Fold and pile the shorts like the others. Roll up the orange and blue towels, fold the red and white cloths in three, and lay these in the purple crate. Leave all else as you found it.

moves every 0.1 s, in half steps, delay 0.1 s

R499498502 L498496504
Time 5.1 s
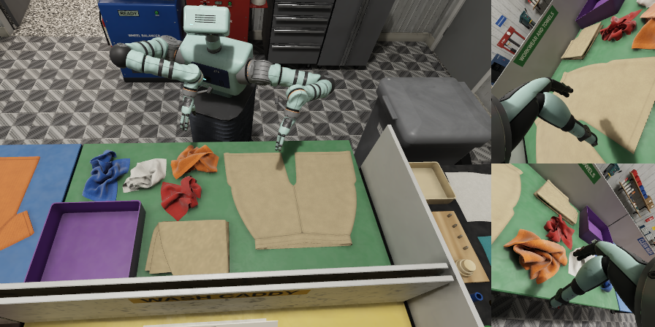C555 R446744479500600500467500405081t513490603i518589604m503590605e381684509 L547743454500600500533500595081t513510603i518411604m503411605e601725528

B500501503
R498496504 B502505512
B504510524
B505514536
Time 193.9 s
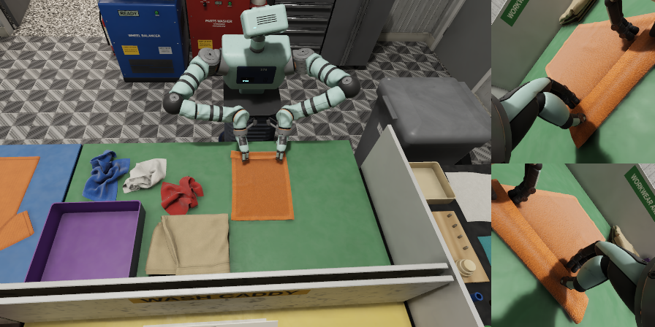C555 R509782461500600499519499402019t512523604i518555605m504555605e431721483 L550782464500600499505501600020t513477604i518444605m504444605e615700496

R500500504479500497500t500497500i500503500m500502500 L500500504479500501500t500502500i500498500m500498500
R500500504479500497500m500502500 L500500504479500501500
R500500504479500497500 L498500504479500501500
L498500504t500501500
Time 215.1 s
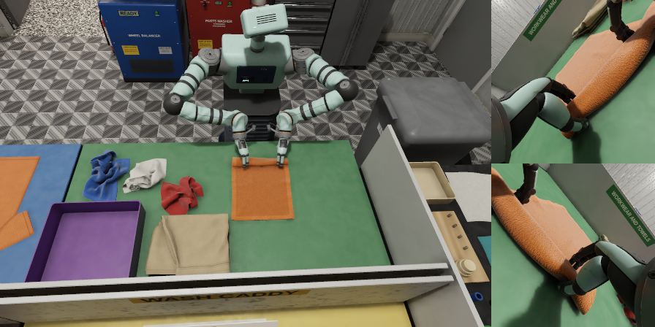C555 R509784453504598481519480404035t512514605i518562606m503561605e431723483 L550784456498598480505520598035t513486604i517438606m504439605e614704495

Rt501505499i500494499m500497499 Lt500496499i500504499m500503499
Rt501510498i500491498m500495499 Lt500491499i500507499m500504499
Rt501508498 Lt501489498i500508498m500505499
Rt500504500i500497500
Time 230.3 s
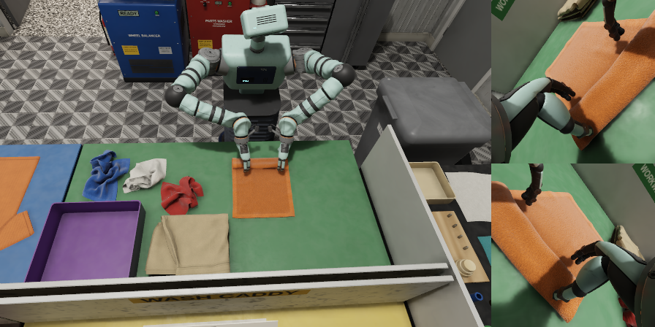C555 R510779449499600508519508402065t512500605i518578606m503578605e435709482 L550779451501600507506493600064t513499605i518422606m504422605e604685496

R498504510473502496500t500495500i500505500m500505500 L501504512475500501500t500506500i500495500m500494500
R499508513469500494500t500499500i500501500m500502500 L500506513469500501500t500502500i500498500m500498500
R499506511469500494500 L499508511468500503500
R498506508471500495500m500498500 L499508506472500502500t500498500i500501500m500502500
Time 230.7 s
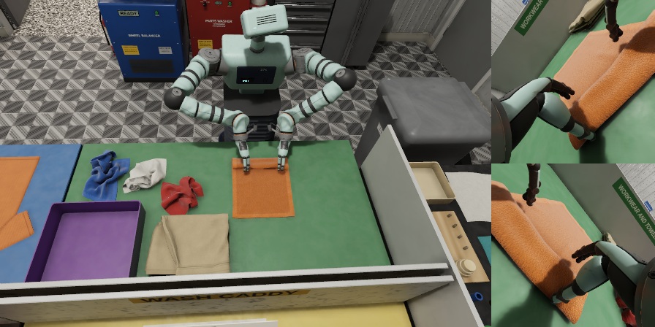C555 R509780450502599487519487403073t512496605i518582606m503582605e434713482 L550780453500599486506514599074t512504605i518418606m504418605e607690495

R499506506471500495500t500502500i500499500m500499500 L500506504472500502500m500501500
R500506504474500494500t500506501i500496501m500497500 L497506505472500502500t500494501i500503500m500502500e515554492
R499504502482500496500t500503500i500496500m500496500 L498504504481500502500t500496500m500504500e520550496
R500502500492500498500t500503500m500495500 L502500501491500500500i500503500m500505500
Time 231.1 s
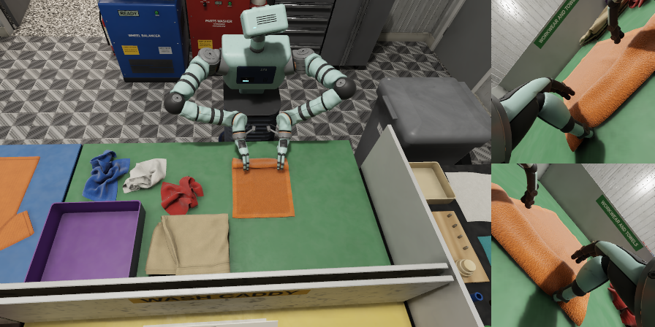C555 R509781450506594468518467407067t512499605i518579606m503580605e433720482 L550781453498594467505533594068t513501605i518420606m504420605e610700493

R501504498496500500500m500495500 L502502496494500499500i500503499m500505500
R500504496494500499500t501505500i500497500m500495500 L500502496496500500500t500495500i500505500m500505500
R499504497494500499500t501503500m500495500 L502502496496500500500t500496500m500505500e506524501
R500504496494500499500t501505500i500494500m500495500 L502504496494500499500t500493500i500505500m500505500e511530501
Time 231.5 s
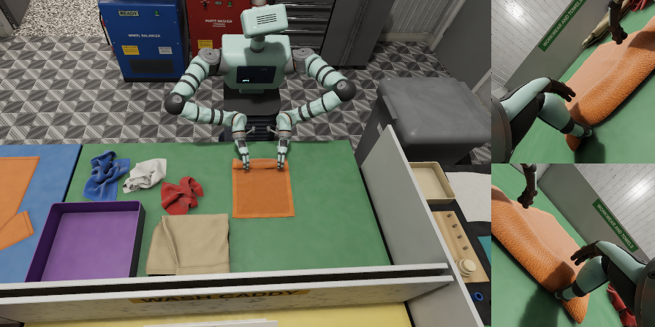C555 R509781450507593463517463409059t512503605i518575606m503574605e432722482 L550781452497593463505537593060t512498605i518425606m504426605e611703493

R502504496492500498500i500491500m500495500 L502504496491500500500t500490500m500505500
R501504498494500499500t500505500i500490500m500495500 Lt500489500i500505500m500505500
R500502496504500502500t500509500i500496500m500495500e505492498 L501502494503500499500t500495500i500504500m500505500
R500500491512500503500t500505500i500495500m500495500e506478496 L500498491512500499500t500495500i500507500m500505500
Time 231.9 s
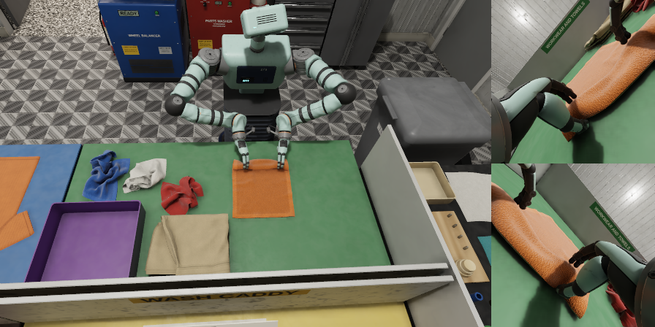C555 R510782449508591460517460410044t512510605i517566606m504568606e432724483 L550782452497592460505540591044t513487605i518430606m504432605e613707494

R500498491520500505500t500503500i500494500m500495500 L500496491521500499500i500505500m500505500
R499496493524500505500t500505500i500493500m500494500 L501496494525500499500t500494500i500507500m500505500
R501494494529500505500t500504500i500494500m500494500 L501494494529500498500t500496500m500505500
R502494492532500506500t500504500i500495500m500494500 L499494493532500497500t500496500i500506500m500505500
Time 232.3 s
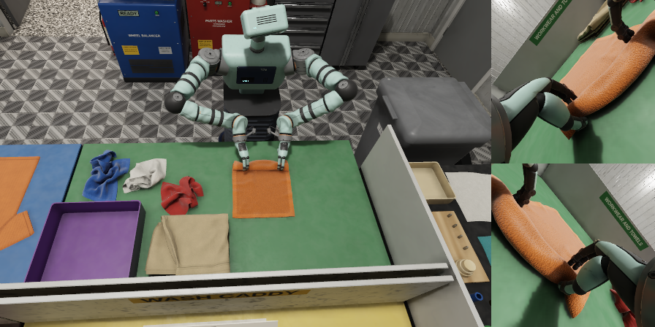C555 R509783447504597475518475405032t512516605i517559606m504561606e433719482 L551782450498597475505525597033t513483605i518438606m504438605e612703494

R501494494531500506500t500505500m500495500 L499494493529500498500t500496500i500506500m500505500
R502494496527500504500t500505500i500497500m500496500 L500494496525500499500t500495500i500506500m500505500e480470500
R500494496522500504500t500505500 L499494497523500498500t500495500
R500496496522500504500t500503499i500495499m500498499 L499494497523500498500t500496499i500503499m500502499
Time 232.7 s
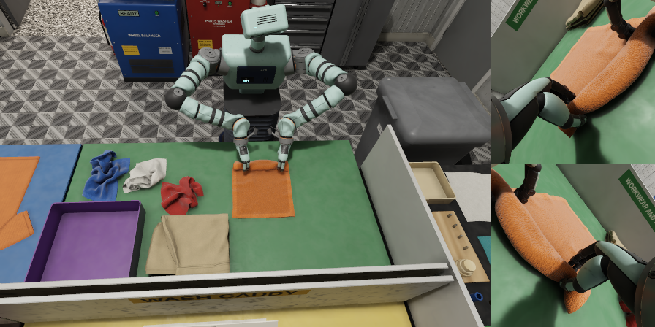C555 R510782446501600497519497402022t513521605i517555606m504555606e435713482 L551782449500600497506503600022t513479605i518445606m504444606e609695495

R502496496524500505500t501507498i500492498m500497499 L502496496525500499500t500492498i500506498m500503499
R502496496526500506500t501511497i500490497m500495498 L502496496528500498500t501489497i500508498m500504499
R500496496528500506500m500496499 L500496496529500498500
R500496496529500505500 L498496495529500498500
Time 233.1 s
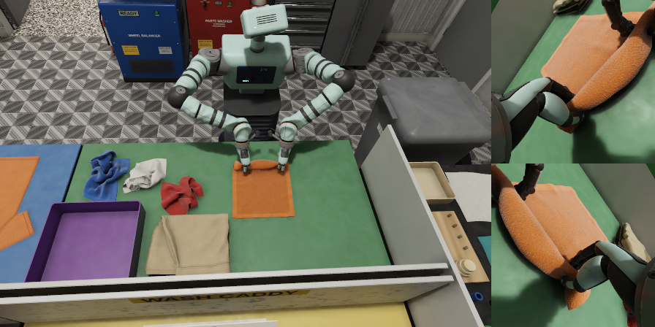C555 R510782446496599516519517403013t513525604i518549605m504552604e438710481 L551782448501599517506483598011t513472603i518450604m504448604e606691494

R502496496531500506500t500508498 L500496496529500498500t500493498i500504499m500502499
R500496496532500506500t500509498m500498500 L500496496532498497500i500505499m500503500
R500498496534500507500 L500498496535500496500
R500498496532500506500i500494499 L499498497534500498500t500492498m500502500
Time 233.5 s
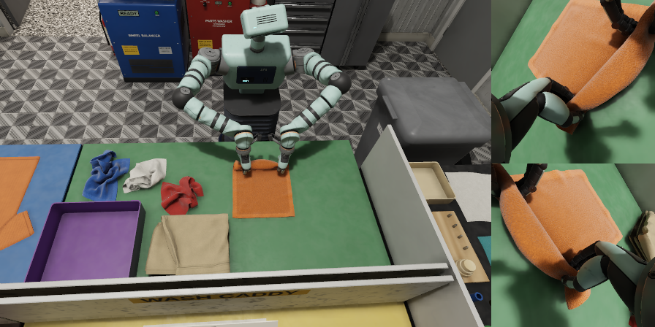C555 R510781445492592540517540410011t513526604i518549604m504551604e443710479 L551781447502592540504460592009t513472604i518451604m504450604e602693492

R503498499519500502500m500497500 L499498502520500500500t500493498
R501496503t500507498 L498498504506500501500t500495499i499503500
Rt500506499i499496499 L500496504t500496499i499501500
R498496504t500505499m500499499 Lt500497499
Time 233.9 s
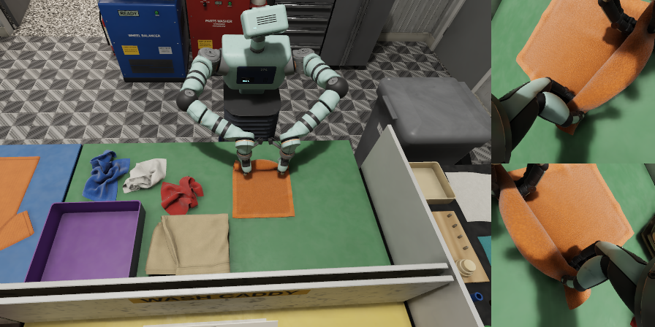C555 R510781445490586550517551416010t513526604i518548605m504549605e447711478 L550781447502586551505449586009t513473604i518452605m504450604e600696490

Rt500504499i500497499 Lt500497500
Rm500499500 Lt500498500i500501500m500500501
Rt500503499i500498499m500499500
Ri500498500
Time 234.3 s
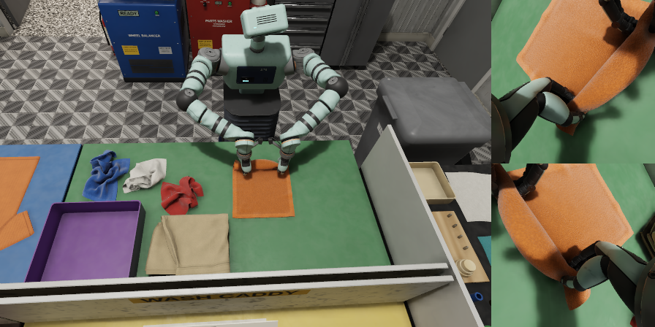C555 R510781445490586550516551416011t513525604i518548605m504550605e447711478 L551781447502586551505449586011t513474605i517451605m504450605e600697490

Rt500503500 Lm500501500
R500496504496500500500t500502500i500499500m500500499 L500496504494500499500i500501500
R499496506486500498500t500502500i500502500m500502500 L499496506484500501500t500499500i500498500m500499500
R498496510478500496500t500499500i500507500m500506501e482488505 L500496509478500501500t500503500i500495500m500495500
R499494511478500496500t500498500i500508500m500506501 L499494511479500501500t500504500i500493500m500494500
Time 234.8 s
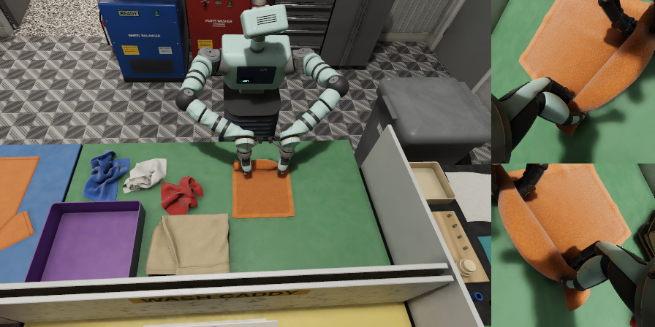C555 R510781445491588546517547413013t513524605i518549606m504551605e445710479 L550781447502589546505454589011t513474605i517450606m504450606e601695491

R500494509482500496500m500504500 L500494509481500502500i500495500
R498498508486500498500t500496499i500505499m500504499 L501496507484500501500t500505500i500495500m500495500
R498498508487500499500t500497500 L501498507487500500500t500503500
R499496506488500497500t500495500i500505500m500505500 L498498508488500501500t500505500i500495500m500495500
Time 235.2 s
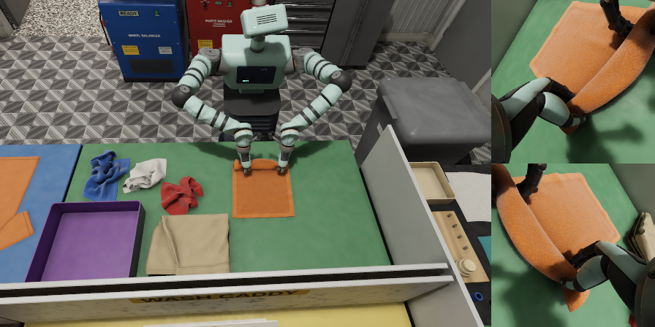C555 R510781446494594532518533407023t513522605i518557605m503557605e442708480 L551781449501594533505467594022t513478605i517443605m504443606e603691493

R499496506490500498500 L498496508491500500500t500503500i500497500m500497500e497494501
R498496508492500498500t500495500i500505500m500505500 L500496509491500500500t500505500i500495500m500495500e496492500
R499492506492500498500m500504500 L499494506491500500500t500503500i500497500m500497500
R501488503492500498500t500495500i500504500m500505500 L501488503493500501500t500505500i500495500m500495500
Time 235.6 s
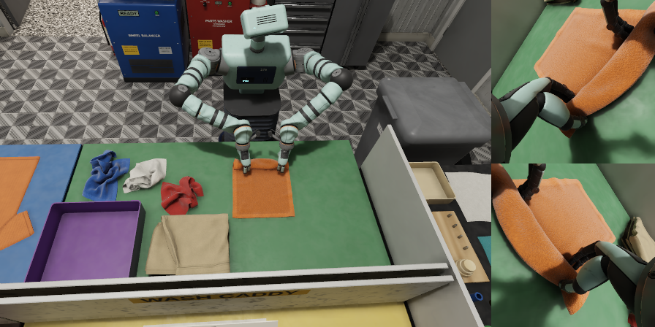C555 R510781447495597525518525405033t513517605i518562605m503562605e440707480 L550781450501597525505475597032t513483605i517438605m504438606e603689494

R501486503494500499500i500503500 L501486503494500499500i500497500m500497500
R499484502494500499500t500496500i500504500m500504500 L501484503494500499500t500505500i500495500m500496500
R499484502494500499500t500496500i500504500m500504500 L499484502496500500500i500497500
R499484502t500496500i500504500m500504500 L500484500496500500500t500505500i500496500m500496500
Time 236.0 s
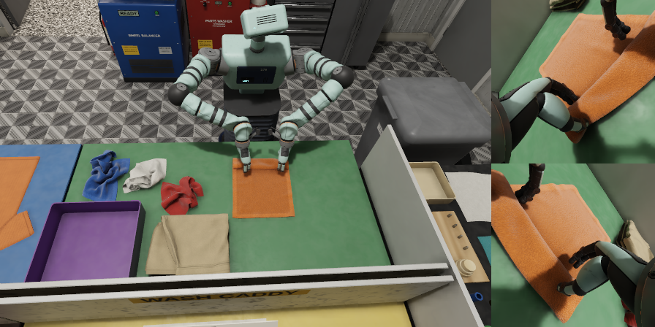C555 R510779447496598520519520404042t512512605i518567605m503567605e439706481 L550779450501598520505480598042t512488605i518433605m504433606e603687495

R499482502494500499500t500496500i500504500m500504500 L501484503493500501500i500497500
R500482504487502499500 L502482505488498501500t500503500i500497500m500497500
R500480509484502497500t500497500i500503500m500503500 L500480509485498499500t500503500i500497500m500496500
R499478513482502496500 L499478513480498500500
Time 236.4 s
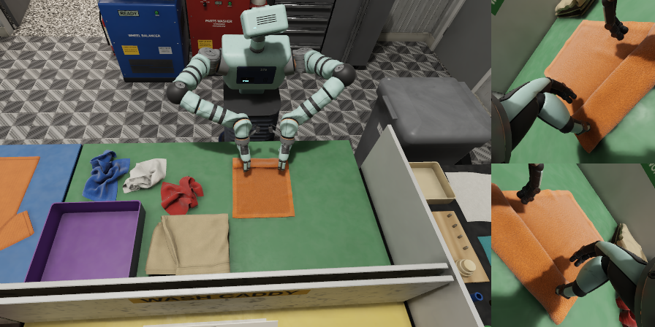C555 R510776447497599514518514403051t512508605i518571605m503572605e438704482 L551776449500599514505486599050t512492605i518429606m504429606e605685497

R498480514479502497500t500497500i499503500m500503500 L499480515478498499500t500504500i500497500m500497500
R499484517477504498500 L499484517478496501500
R500488518477504498500t501496500i500503500m500503500 L500488518476496500500t501504500i500496500m500497500
R500494520475502497500 L500494520474496499500
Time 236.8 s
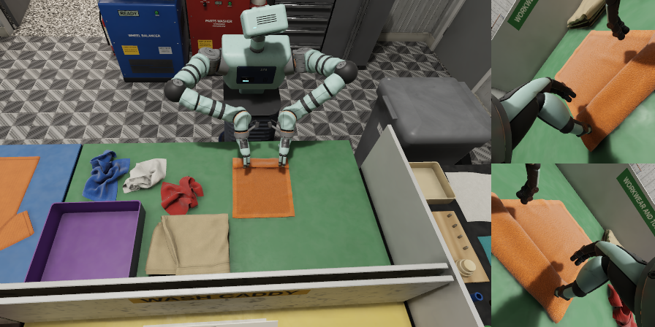C555 R509772449500600498516498401057t512505605i518575605m503575605e436703483 L550772452501600498503502600057t512496605i518426606m503426606e606683498

R498498523475502497500t500496500i500503500m500503500 L498500523476498500500t500503500i500497500m500497500
R498500528475504497500e511510494 L498502528476498500500
R499504530476504500500t500497500i500503500m500503500 L497502530476496500500t500503500i500497500m500497500
R499506530478502499500 L497506530478496501500e495534482
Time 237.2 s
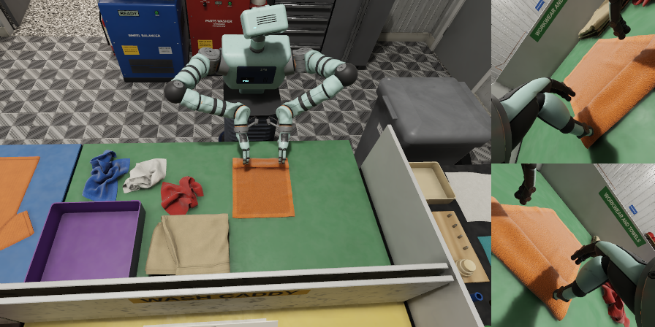C555 R509772453502598479514479403065t513500605i518578605m503578605e436704482 L550772456501598479501521598064t513499605i518422606m503423606e607686497

R498508528481502498500t500498500i500502500m500502500 L498508528480498500500t500502500i500498500m500497500e501544483
R498508523483502499500 L500508524483498499500e505550485
R500504518488502501500 L500504518487498499500
R501504512496500500500
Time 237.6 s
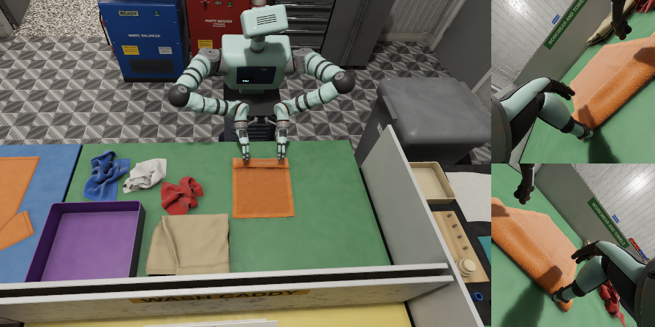C555 R509773458503593464512464407069t512498605i518580605m503580605e439709481 L550773461502594465499535594069t513502605i518420606m503420606e606694494

L498498504
hold
hold
R499496502 Lt504498500i500497499
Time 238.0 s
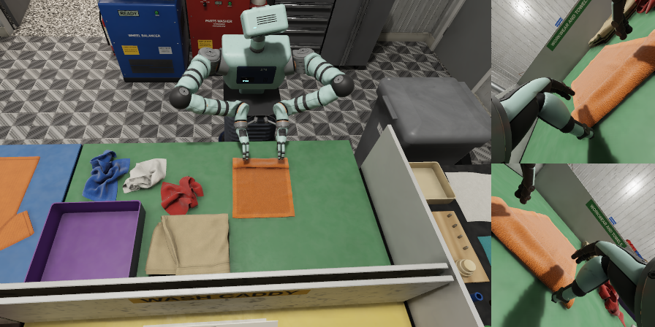C555 R509774459503593462512462408070t512498605i518580605m503580605e440710480 L550774462503593462498538593070t512502605i518420606m503419606e606696493

Lt527482500i501486496m500492500
Lt545459489i503475489m500478497
Lt543440473i504469482m500461486
Lt515433461i504474480m500466485
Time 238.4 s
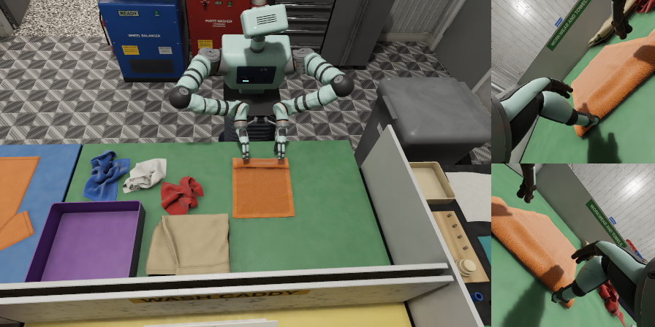C555 R509774459503593463512463408070t512498605i518580605m503580605e440710480 L550774462503593463498537593065t539486605i519406601m503410606e606696493

Lt490447466m500479487
Lm500491492
Lt489487491m500494494
Lt494495498i500499499
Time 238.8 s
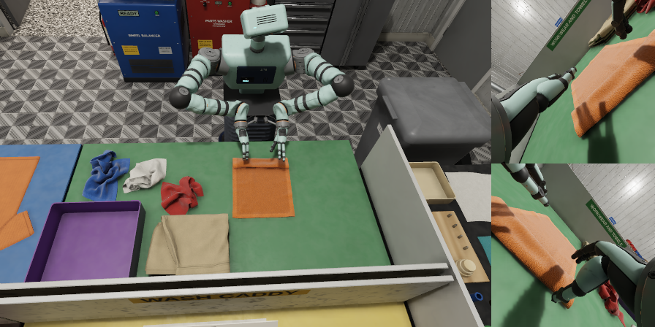C555 R509774459503593463512463408070t512498605i518580605m503580605e440710480 L550774462503593463498537593027t553417564i523380582m503375590e606696493

Rt504503500i500503499m500501500 Lt497499500
Rt526516500i501512497m500509500
Rt545539490i502523491m500521499 Lt499500501
Rt543560474i504530483m500537489
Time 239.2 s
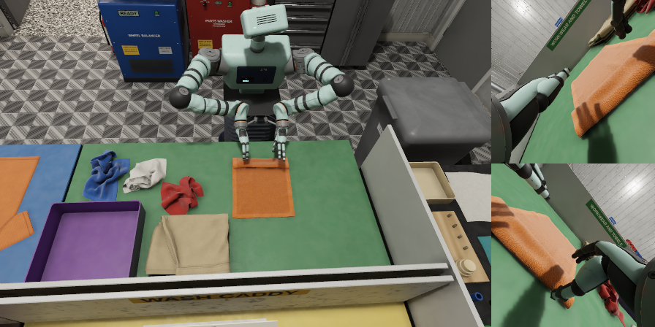C555 R509774459503593463512463408069t515500605i518582605m503581605e440710480 L550774462503593463498537593025t547413562i523379581m503371586e606696493

Rt516568462i504526481m501536482
Rt490555466m501524484
Ri501509492m500511490
Rt488512493m500505495
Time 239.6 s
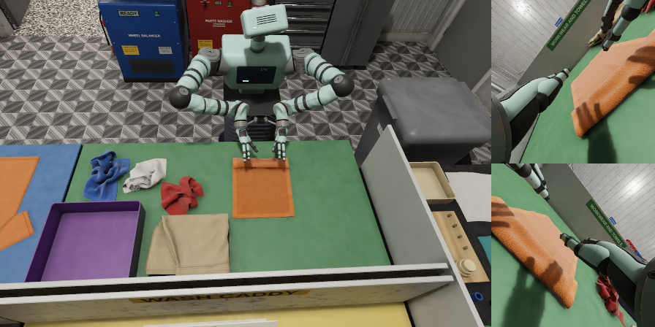C555 R509774459503593463512463408033t561574570i522617585m504624590e440710480 L550774462503593463498537593025t547413563i523379581m503371586e606696493

Rt493504499
R496498500508502502500 L497498501508500502500t501500500
R487498499523502502500i500500499 L496498498523500502500
R486494498532500502500t501500500 L496494498532500502500t499500500
